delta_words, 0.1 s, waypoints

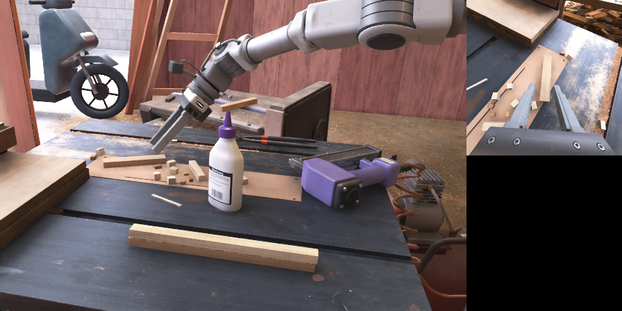R -154 307 832, -64 74 -20, -29 1 96, 38. Camera 1134, 1 37 93, 100 -4 0

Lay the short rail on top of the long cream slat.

R left 1 down 1 away 1 tipaway 0
